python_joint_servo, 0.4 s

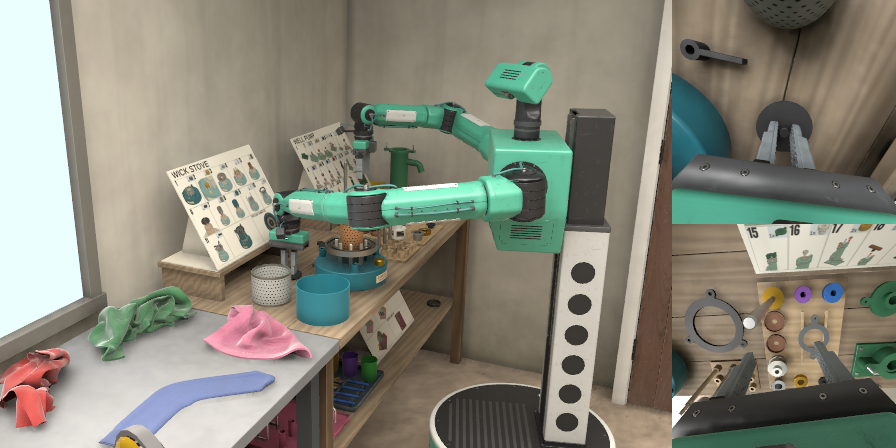R joints 108 62 -97 102 -80 96 48, 566 -373 998, 0 0 -100, -14 -99 0, 79. L joints 87 19 -99 66 91 -80 -55, 723 104 805, 0 0 -100, 98 -21 0, 17. Torso joints 543. Base. Camera 256 2037 1570, 16 -94 -30, -99 -17 0
right.servo_j([1.880, 1.080, -1.699, 1.778, -1.399, 1.682, 0.837])
right.gripper.move(0.079)
left.servo_j([1.518, 0.323, -1.723, 1.144, 1.588, -1.392, -0.960])
left.gripper.move(0.017)
torso.move(0.543)
base.move(0.000, 0.000, 0.000)

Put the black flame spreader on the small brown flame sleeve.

right.servo_j([1.879, 1.081, -1.699, 1.780, -1.400, 1.680, 0.838])
left.servo_j([1.549, 0.328, -1.738, 1.161, 1.614, -1.398, -0.953])
left.gripper.move(0.000)
torso.move(0.545)
